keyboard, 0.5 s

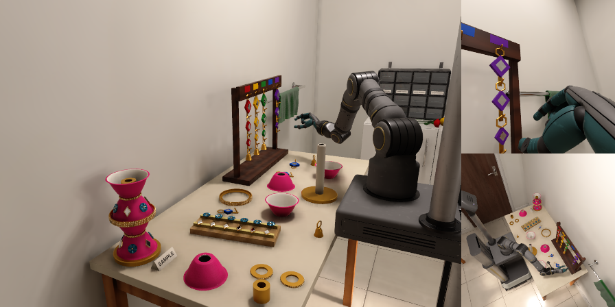R 286 364 1534, -87 30 40, 17 -59 79, 19, tips 13 17 104, 13 62 106, 6 37 60. Base. Camera 537, -1 31 95, 100 3 0

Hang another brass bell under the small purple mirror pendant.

> d74 f87 s55 k26 q18 l8 middle 0 0 1
